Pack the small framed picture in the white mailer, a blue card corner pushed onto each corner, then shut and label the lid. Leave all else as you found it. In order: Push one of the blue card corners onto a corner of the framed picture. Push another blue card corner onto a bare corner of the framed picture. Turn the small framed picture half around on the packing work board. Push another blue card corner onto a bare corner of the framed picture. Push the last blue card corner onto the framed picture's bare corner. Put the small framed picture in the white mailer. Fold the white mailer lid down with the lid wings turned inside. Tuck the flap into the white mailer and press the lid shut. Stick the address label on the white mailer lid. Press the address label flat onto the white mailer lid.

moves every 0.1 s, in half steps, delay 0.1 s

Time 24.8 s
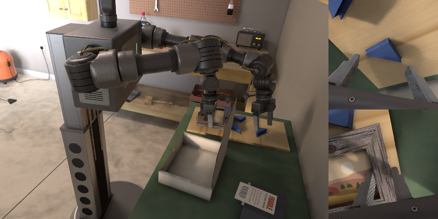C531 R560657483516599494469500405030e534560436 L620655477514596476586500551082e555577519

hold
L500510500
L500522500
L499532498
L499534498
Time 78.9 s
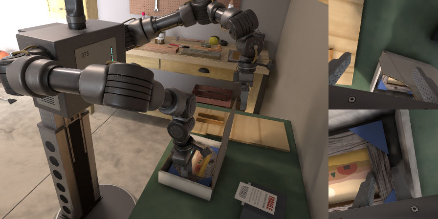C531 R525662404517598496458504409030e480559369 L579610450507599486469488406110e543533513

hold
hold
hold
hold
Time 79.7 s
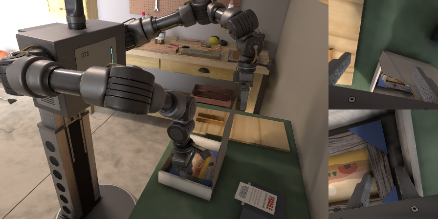C531 R525664404517598496458504409043e480560369 L579610450506599486469488406110e543534513

hold
hold
R500488500
R500474500
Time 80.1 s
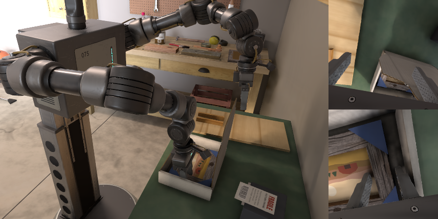C531 R525664404517598496458503409043e480560369 L579610450506599486469488406110e543533513

R500454500
R498440497500500500486
R495426489
R488418477
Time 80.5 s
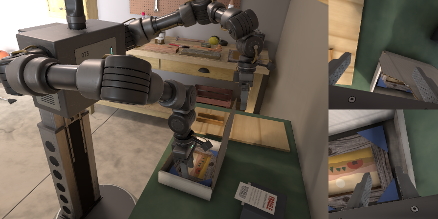C531 R525653404517598496458503409042e479554368 L579610450506599486469488406110e543533513

R482412459e459430468
R474408440e444424457
R472406434500496500500
R476410436500492503500
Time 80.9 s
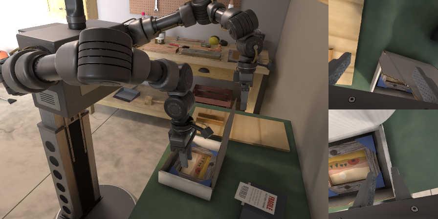C531 R520634394518598496459503409029e470539361 L579610450506599485469488406110e543534513

R489418444498478504500
R500428453496464508500
R514444465494452509500
R524456475495442511500
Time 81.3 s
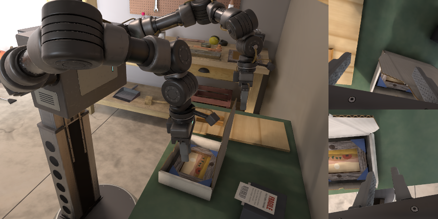C531 R519618383515599497477501403029e459528355 L578609449507599486469488406110e543534513

R531466482494432512500
R538472487492422513500e528476556
R547478493492412513500e542488568
R554480496491406514500e554506574
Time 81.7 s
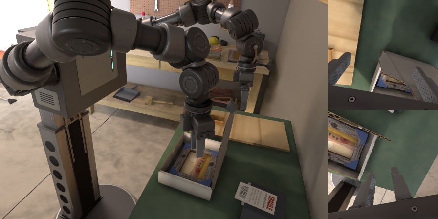C531 R526611379507600498529497404029e461523363 L579609449507599486469488406110e543534513

R555482497492402516500e561518584
R552484497492406516500e559522591
R542486497494426512500e546522580
R529490499495448506500e533522555
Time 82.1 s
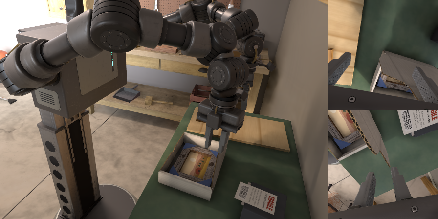C531 R537607378498600495583499444029e473525380 L579610450507599486469488406110e543533513

R513494498497472502500
hold
hold
hold
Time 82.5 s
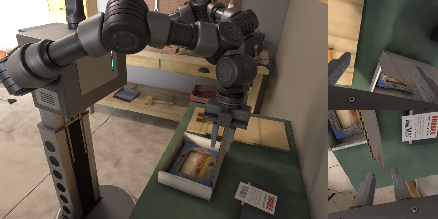C531 R540606378497600492592500460029e477528388 L579609450507599486469488406110e543534513

hold
hold
R500500500
R500502500
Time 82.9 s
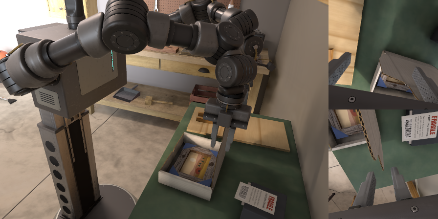C531 R540606378497600492592500460029e477528387 L579610450506599486469488406110e543534513

hold
R500500500
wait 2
R500520500491500504500 L490506483501500502500
R500540500483500507471 L477514465502500503500
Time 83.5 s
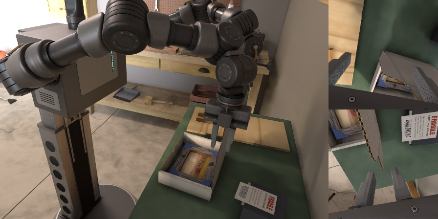C531 R540606378497600492591500460029e477528387 L579610450507599486469488406110e543534513

R500544500486500505500 L468520456504504509500
R502536499 L464520457507506513500
R496520498 L463512463507508513500
R491510501498502497500 L464506474505510514500
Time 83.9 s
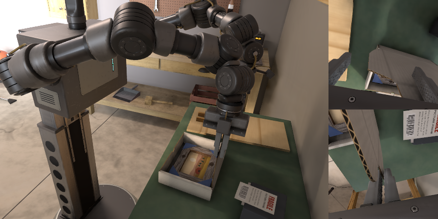C531 R540614378493598484591500460003e481533391 L573613442500599488468489406110e542536503

R486510505498516494500 L469504485502506513500
R483510510497536492500 L476504490501500512500e495496489
R476512518500562490500 L475502496498490514500e500492510
R469514522502582486500 L470502502496480515500e510500530
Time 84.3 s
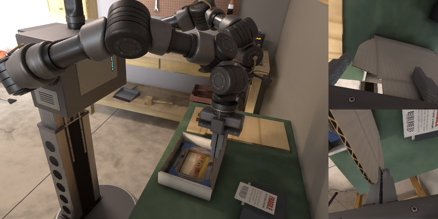C531 R537614380496598483586495449002e479531387 L566614438491599491465488407110e540536497

R468516531505592484500e480500448 L464504501493476517500
R472518533509596481500e477490455 L462506498492474516500
R479520535510594480500e478500452 L461508491489472513500
R484520536512594479500e479506451 L460508482487474509500
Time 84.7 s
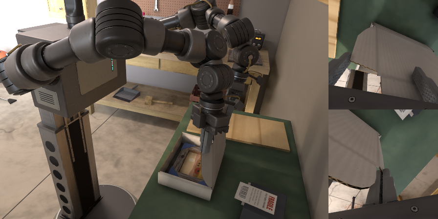C531 R530615385497599486537488408002e475529378 L559614440483598486483483403110e543538505

R491520536516592478500e480510452 L460510475486480508500
R495520534518584477500e482516451 L459510468487486507500
R492522530514564475500 L455516466487494507500
R488526528507542473500 L452522468489500505500
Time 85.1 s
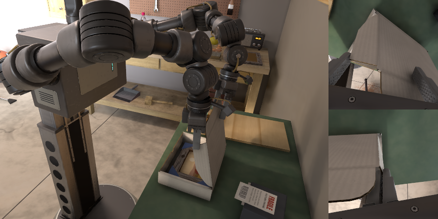C531 R526617392506600493470495405002e470530368 L552615440483596478502478403110e546542513

R482534526498520467500 L448534479
R473542524491504464500 L446546490
R469552525485498459500 L447558502498506497500
R468560524482498459500 L453566507503504490500
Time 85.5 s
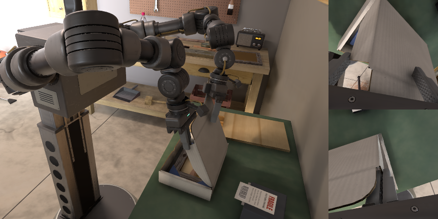C531 R519622396529595487451503413002e466533361 L543620438482594472506472404110e548547519

R472562520483498460500e551526560 L464570511506500488500
R475564516484496465500e564516602 L473570514507496490500
R477562509483494473500e569514645 L479562518509496491500
R480556502479492481500e565534658 L484550522509500496500
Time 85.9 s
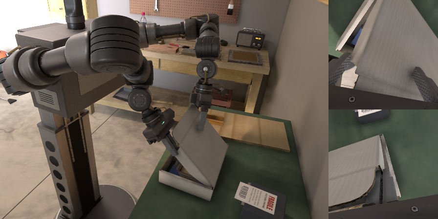C531 R512633400558577475454506412002e476536375 L534632441489594468506469405110e550555522

R486548498477490489500e549552632 L489540523
R491538494480490497528e529550588 L498530524
L502520520
R500514497 L506512518
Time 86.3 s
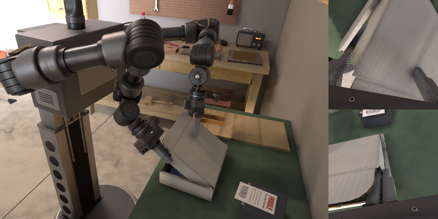C531 R508641401570564468461497408006e488546408 L530639443490594468505469405110e551559523

hold
L502504503
hold
R498500501
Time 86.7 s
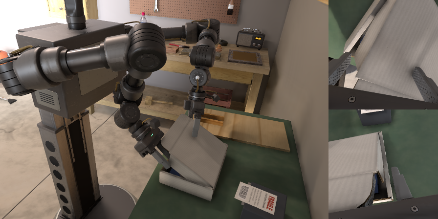C531 R508643401569565468461496408030e488546407 L531640445491595471505471404110e551559523

hold
hold
R489492505501500504500
R477484509504500509500
